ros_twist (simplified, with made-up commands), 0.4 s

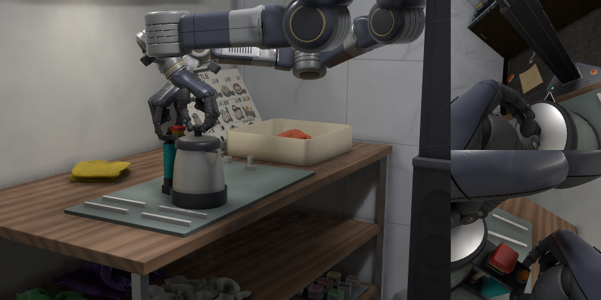R 598 -1 166, 0 -1 -100, 28 96 -1, 20, tips 16 22 124, 16 71 125, 6 45 63, -10 43 56, -22 41 51. L 479 35 199, 0 -2 -100, 96 28 -1, 20, tips 16 -29 124, 23 -64 125, 7 -64 125, -10 -43 56, -22 -42 51. Base. Camera -445 1311 456, 54 -82 -20, -83 -55 -1

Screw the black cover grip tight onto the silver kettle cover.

right_twist: {linear: {x: 0.000, y: 0.000, z: 0.000}, angular: {x: 0.00, y: 0.00, z: 0.00}}
right_gripper: {position: 0.005}
right_thumb: {thumb_x: 0.000, thumb_y: 0.000, thumb_z: 0.000}
right_index: {index_x: 0.000, index_y: 0.000, index_z: 0.000}
right_middle: {middle_x: 0.000, middle_y: 0.000, middle_z: 0.000}
right_ring: {ring_x: 0.000, ring_y: 0.000, ring_z: 0.000}
right_little: {little_x: 0.000, little_y: 0.000, little_z: 0.000}
left_twist: {linear: {x: 0.000, y: 0.004, z: 0.000}, angular: {x: 0.00, y: 0.00, z: 0.00}}
left_gripper: {position: 0.005}
left_thumb: {thumb_x: 0.000, thumb_y: 0.000, thumb_z: 0.000}
left_index: {index_x: 0.000, index_y: 0.000, index_z: 0.000}
left_middle: {middle_x: 0.000, middle_y: 0.000, middle_z: 0.000}
left_ring: {ring_x: 0.000, ring_y: 0.000, ring_z: 0.000}
left_little: {little_x: 0.000, little_y: 0.000, little_z: 0.000}
cmd_vel: {linear: {x: 0.000, y: 0.000}, angular: {z: 0.000}}
